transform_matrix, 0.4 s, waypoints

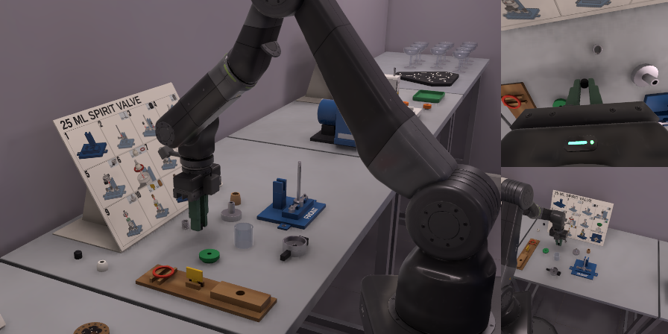R 487 -319 39, 0 0 -100, -48 -88 0, 15. Base. Camera 350 811 578, 2 -94 -34, -100 -2 0
matrix: 0.879 -0.477 -0.001 0.487 -0.477 -0.879 0.003 -0.319 -0.002 -0.002 -1.000 0.039; gripper: 0.015
base: 0.000 0.000 0.000

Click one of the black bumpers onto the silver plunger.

matrix: 0.567 -0.824 -0.001 0.383 -0.824 -0.567 0.003 -0.391 -0.003 -0.001 -1.000 0.116; gripper: 0.000
